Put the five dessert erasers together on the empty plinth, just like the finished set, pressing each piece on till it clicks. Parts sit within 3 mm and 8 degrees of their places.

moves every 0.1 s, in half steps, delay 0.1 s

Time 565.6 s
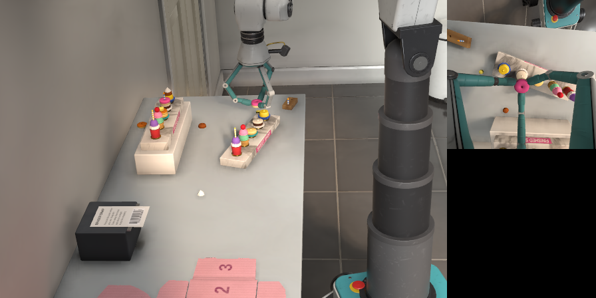C529 R506727695500600500445500416024t500482667i516509667m484509666e549614764

R504544498
R504528500
R502516498
hold
hold
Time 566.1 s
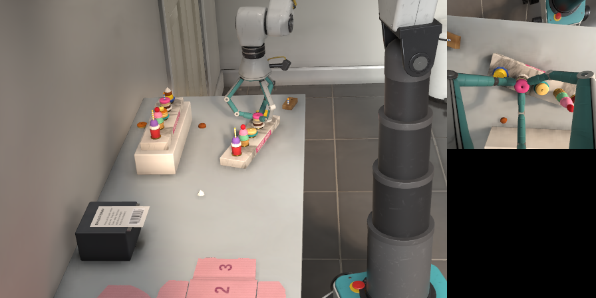C529 R506736695500600500445500416024t500482667i516509667m484509666e548619762

R502500498
hold
hold
hold
R502504500t500505498i493496496m506496498
R502508498t500507497i491495495m508495497
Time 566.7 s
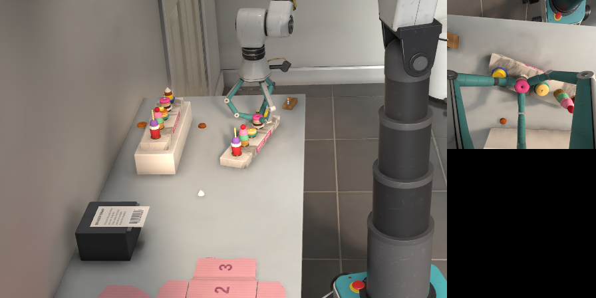C529 R506737695500600500445500416024t500482667i516509667m484509666e548620762

R502510498t500507496m509495496
hold
hold
Rt500506498
hold
hold
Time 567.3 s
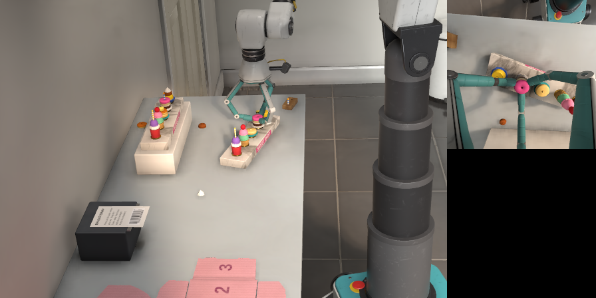C529 R506738695500600500445500416023t500483666i516509666m484509666e548620762

R504498500t500503499i496497499m504498499
R504496500t500500499i499500500m501500500
R502494500t500499500i501500500m499500500
Rt500499500i501501500m499500500
R502492498t500498500i501501500m499501500
R504488498t500497500i502501500m498501500
